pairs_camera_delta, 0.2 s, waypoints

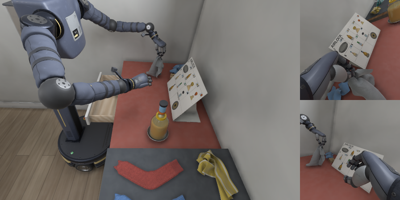R -42 -109 930, 14 11 98, 84 -53 -6, 26, tips 15 26 124, 21 67 126, 4 67 125, -13 68 121, -28 70 110. L 79 -356 1240, 6 80 60, -77 -34 53, 0, tips 15 -40 125, 22 -50 126, 4 -50 126, -13 -47 122, -28 -49 110. Base. Camera 1572, 8 -72 -69

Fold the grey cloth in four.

R: position x=-4 y=+0 z=+7 rotation rx=+3.2 ry=+1.2 rz=+6.0 thumb thumb_x=+0 thumb_y=+0 thumb_z=+0 index index_x=+0 index_y=+0 index_z=+0 middle middle_x=+0 middle_y=+1 middle_z=+0 ring ring_x=+0 ring_y=+0 ring_z=+0 little little_x=+0 little_y=-1 little_z=+0 | L: position x=-4 y=+7 z=-16 rotation rx=-0.8 ry=-0.2 rz=-1.3 thumb thumb_x=+1 thumb_y=-17 thumb_z=-7 index index_x=-2 index_y=+11 index_z=-5 middle middle_x=+0 middle_y=+5 middle_z=-3 ring ring_x=+0 ring_y=+0 ring_z=+0 little little_x=+0 little_y=+0 little_z=+0 | base forward=+0 left=+0 turn_left=+0.0
